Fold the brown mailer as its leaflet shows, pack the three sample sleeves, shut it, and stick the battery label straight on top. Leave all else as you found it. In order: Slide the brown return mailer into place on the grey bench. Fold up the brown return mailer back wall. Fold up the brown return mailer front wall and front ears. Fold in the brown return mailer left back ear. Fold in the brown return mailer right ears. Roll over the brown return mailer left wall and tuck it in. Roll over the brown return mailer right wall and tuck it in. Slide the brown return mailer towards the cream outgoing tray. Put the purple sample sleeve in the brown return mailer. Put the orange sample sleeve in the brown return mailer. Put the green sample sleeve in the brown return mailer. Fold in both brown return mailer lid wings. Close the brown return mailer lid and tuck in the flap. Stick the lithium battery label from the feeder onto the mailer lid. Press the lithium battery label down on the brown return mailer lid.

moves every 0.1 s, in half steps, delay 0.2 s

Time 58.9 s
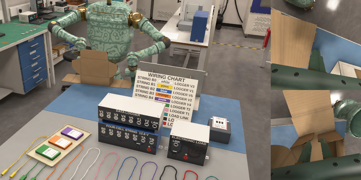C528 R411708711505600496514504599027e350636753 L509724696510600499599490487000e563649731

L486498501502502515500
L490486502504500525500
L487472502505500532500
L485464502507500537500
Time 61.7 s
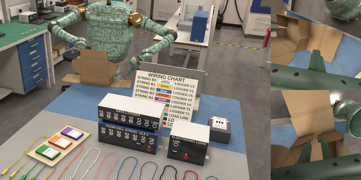C528 R411708711505600496515503599027e351636753 L499704697448585508584553488000e576638743

L532520495494500462500
L528524496494500462500
L524528495494500462500
L517532497496500461500
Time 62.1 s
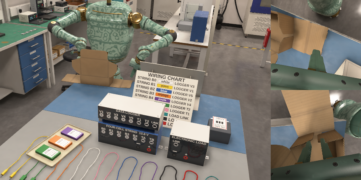C528 R411708711505600496515503599027e351636753 L506709697473596504595527487000e574639740

L510534498496502461500
L507536498494502462500
L507534498494500465500
L504522498496500477500
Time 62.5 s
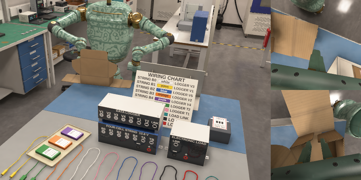C528 R411708711505600496515503599027e351636753 L509716696501600500599499486000e568644734

L501508499
hold
hold
L499518501
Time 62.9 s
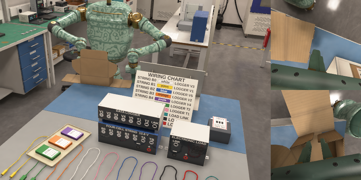C528 R411708711505600496514503599027e351636753 L509718696508600499599492486000e565646732

L499534504
L497534503
L493526502
L489516500
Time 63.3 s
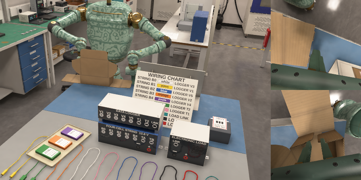C528 R411708711505600496515503599027e351636753 L509724697508600499599492486000e564649732

L485506502
L482506502
L482506502501500501500
hold
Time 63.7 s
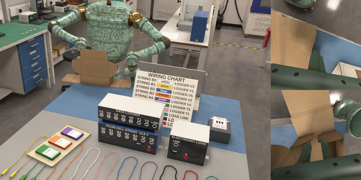C528 R411708711505600496515503599027e351637753 L508724697509600499599491486000e563650732

hold
L487502502502500507500
L487496502503500514500
L486486501504500525500
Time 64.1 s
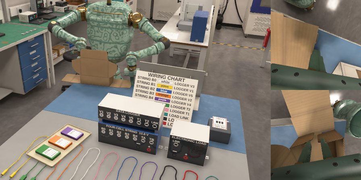C528 R411708711505600496515503599027e351637753 L507724697508600499599492486000e563650731

L486472501504500534500
L487466502506500538500
L486464501506500538500
L483462501507500537500
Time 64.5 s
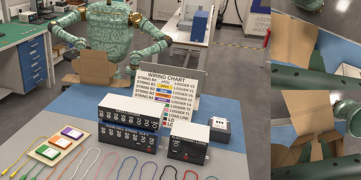C528 R411708711505600496515503599027e350637753 L505720697487599502598513486000e569646736

L482458499507500537500
L479458499504500537500
L476460499504500537500
L470460500506500535500
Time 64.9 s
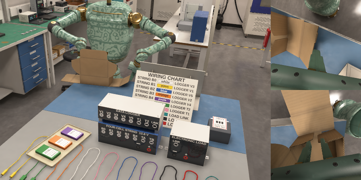C528 R411708711505600496515503599027e350637753 L502711698461592506591539487000e574641741

L467460500506498535500
L463464501506498535500
L465468503504500534500
L476480502504500523500
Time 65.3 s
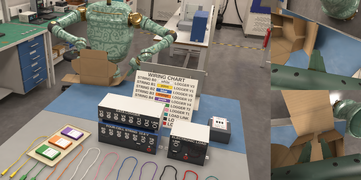C528 R411708711505600496515503599027e350637753 L495703698439579509578562490000e576639743

hold
hold
hold
L476492502502500513500
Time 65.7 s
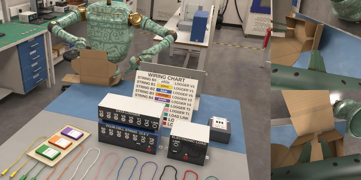C528 R411708711505600496515503599028e350636753 L493700698431572510571569490000e576639744

L455486507504500523518
L445486509504500520500
L444490508502500513535
L441496508e482518481
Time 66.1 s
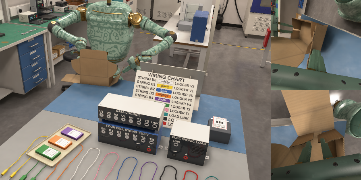C528 R411708711505600496515503599027e351636753 L485698699424564511563577492018e575642743

L441502508500500503518
L441510508
L441518508500500500516
L442522506498500493500
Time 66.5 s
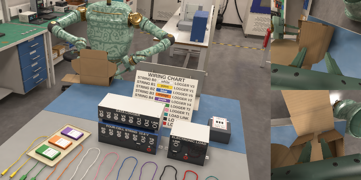C528 R411708711505600496515503599027e351637753 L473699701422561511560579492053e570647739

L448522506498500485506
L461522504495498476500
L473520502490496469493
L486516498486494465500
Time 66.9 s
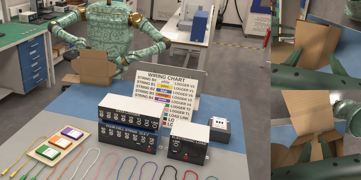C528 R411708711505600496515503599027e351637753 L463703703428569510568573491075e563651732

L493516493483490465488
L497514489480490468500
L495512487478490468496
L495510487476490470500
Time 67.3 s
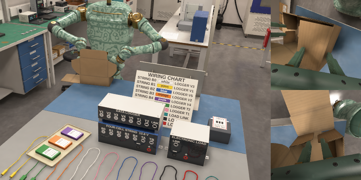C528 R411708711505600496515503599027e351637753 L461706702446584497584553488062e557651727

L497510489475490471500
L498514490472490474500
L500518489471492476495
L501520490469494477500
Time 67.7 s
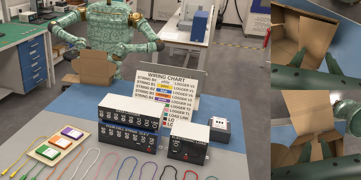C528 R411708711505600496515503599027e351637753 L460708699466591477594532487058e550653722

L501524487470494480495
L502524489468494481500
L505526488465496481492
L507524487465498481500
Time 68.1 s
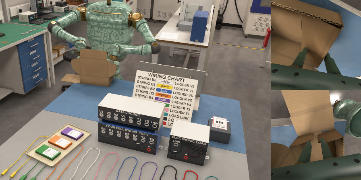C528 R411708711505600496515503599027e351637753 L461712697482587455598514486049e542659721

L505524488468498484491
L504514493480498489492
hold
hold
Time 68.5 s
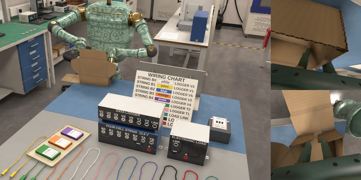C528 R411708711505600496515503599028e350637753 L462716696491577437599500486033e537665723

hold
L501504499
hold
hold
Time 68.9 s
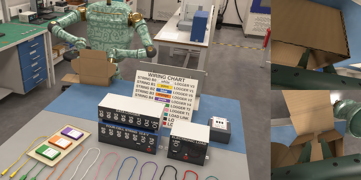C528 R411708711505600496515503599028e350637753 L462716695492577436599500486033e537665723

hold
L503506497494502492500e491500495
L504508496490504485506
L504508496487504482500
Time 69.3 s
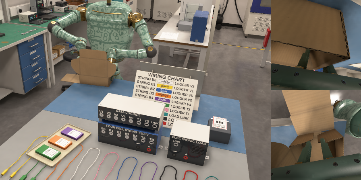C528 R411708711505600496515503599027e350637753 L462716695493576435599497486033e537665722

L504508496487502482512
L503508497489502476500
L503508497493500472488
L506508497496500480500
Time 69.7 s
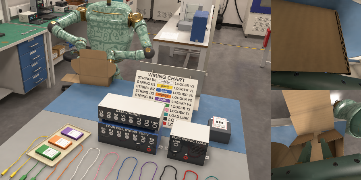C528 R411708711505600496515503599027e350637753 L463717695503570429596479484047e532668723

L510506495
L515504495
L518504495498498496490
L514504494498498496490
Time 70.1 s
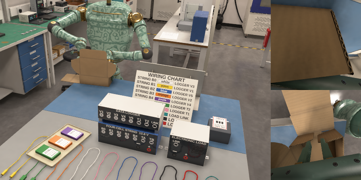C528 R411708711505600496515503599027e350637753 L463717695505569428595475483039e531669723

R497516503 L512506492497498494490
R496502504501502501500 L510506493497498494490
R493486507501504501500 L510508493498498493490
R489480512501512501500 L508516494497498494490
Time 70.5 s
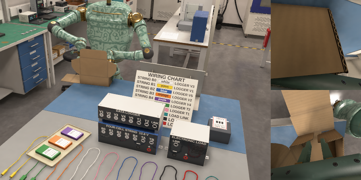C528 R411708711505600496515503599029e350636753 L464717695505570428596476483030e532669723

R482478511501520501496 L507522495497498492490e489504500
R475480509503526503500 L507524495495498485490e482510502
R471484508504530501500 L510524495494498480500e476516505
R469486510504534501500 L508522497495496482500
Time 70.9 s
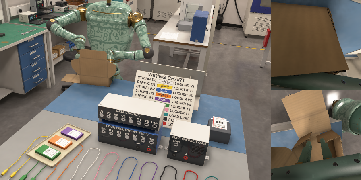C528 R407703714503600497531502595026e347632754 L465717695506569428595474483028e532668723

R466488510503536503496
R466490510503536503500
R466494507503536503500 L507524495497494486510
R465498506503536503500 L507524495497494486504
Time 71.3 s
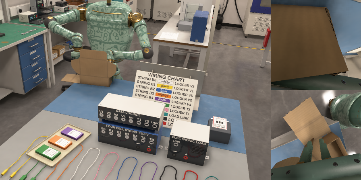C528 R400701716501600498552501586022e342628757 L465717695506569427594472482029e531668722

R465502503503536503495 L507522495498494487500
R463508501501536501500 L504516496503494503500
R465514500500536503500 L501510496509494517500
R463518499500536503500 L500504494512494522500
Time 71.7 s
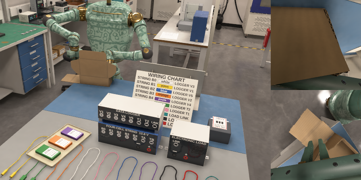C528 R393701717499600499573501569017e339626761 L465718695508571430594472482034e531668722

R465518497500536503494 L498498493514496526500
R465520500500536503500 L497492497515496528500
R465520500499536501500 L496488499515496525490
R463520499499538501500 L497490500510498515490e520480496
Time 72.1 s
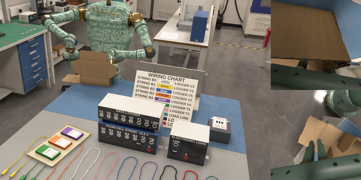C528 R385705717497600500588503547011e336627764 L465718694497579439598491484033e538664722

R463520499500538503490 L499496501505500507490
R463520499499536504500 L499500501501500501490
R463520499497536503500 L500500500500500500490
R463520499499536501500 L500500500499500499492
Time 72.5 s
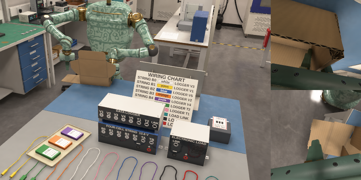C528 R377709716495600500598505521000e334628766 L464717694492582443599499485017e540662722

R463520499499536501500 L501500501499500499492
R463520499500536503500 L501500501500500500492
R465518500500534503500 L501500501500500500493
R477512501499522501500 L500500500499500499493
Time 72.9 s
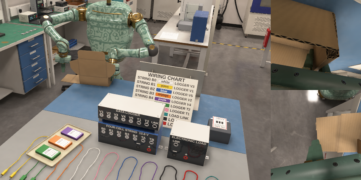C528 R369714716494600501600506494000e332630768 L464716694491581443599500485013e541662722

L500500500500500497494
L500500500500500497495
L500500500500500500495
L500500503500500500495
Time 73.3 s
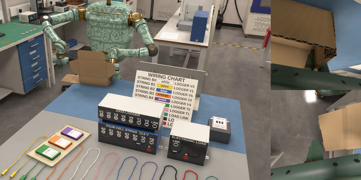C528 R366715716493600501598507484000e332631769 L464717694492581443599499484010e540662722

hold
hold
L500500500
hold
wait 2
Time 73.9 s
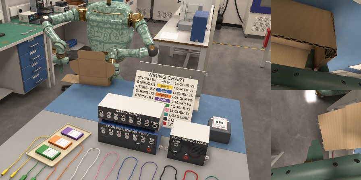C528 R366715716493600501598507484000e332631769 L464717694492581443599499484009e540662722

L501498501
R501498501
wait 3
L499498501499500501516
hold
hold
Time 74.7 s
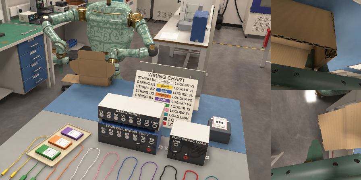C528 R366715716493600501598507484000e332630769 L464716694492581442599499485023e540662722

L501500501
L501500499494502495500
L501502496485502484500
L500504494478502477500
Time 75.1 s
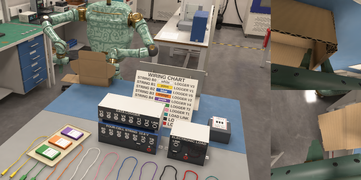C528 R366715716493600501598507484000e332630769 L465717694494580440599496484025e540662722

L500504494475502477500
L501502496478502480500
L506504500487502482500e479512499
L504506501495500487490
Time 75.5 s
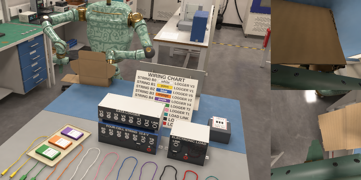C528 R366715716493600501598507484000e332630769 L465717693504570429596479484025e533667723

hold
hold
hold
hold
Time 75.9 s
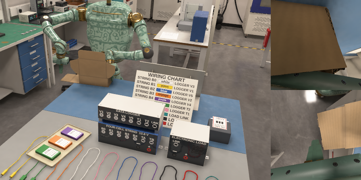C528 R366715716493600501598507484000e332631769 L465717693507570428595474484021e532667722

hold
L503512500
L503520500
R500500500 L504524501497498494500
L506524500497498486500
L506522500495500485507
hold
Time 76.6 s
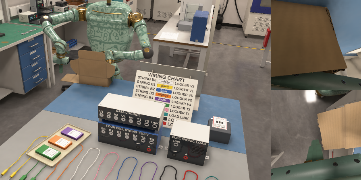C528 R366715717493600501598507484000e332631769 L465717693507569428595473484021e531668722

L506522500497496492500
hold
hold
hold
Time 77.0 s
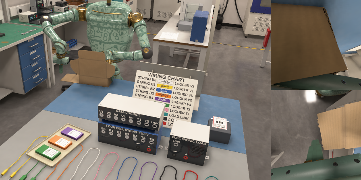C528 R366715717493600501598507484000e332631769 L465717693510568427593469483023e530669722

L504522498498498496510
L504522496500500497500
L503516494505500507500
L501508493509498519500
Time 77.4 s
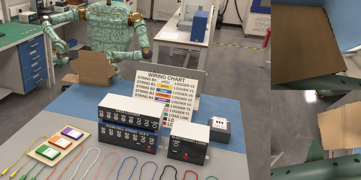C528 R366715717493600501598507484000e332631769 L465717693510569428593468482034e530668722

L501502490512496525500
L500494494515496528500e532472495
L496488499515496528500
L496488502517498526500
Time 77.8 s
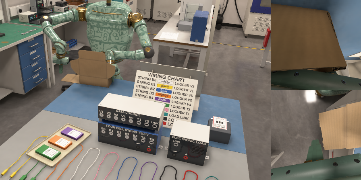C528 R366715716493600501598507484000e332631769 L465718692501576436597483481034e536664721

L497492500510500515500
L500496500503500506500
hold
L499500501500500500482
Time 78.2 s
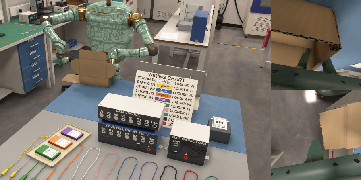C528 R366715716493600501598507484000e332631769 L464716692491581443598498482034e540661721

hold
L501500501
hold
hold
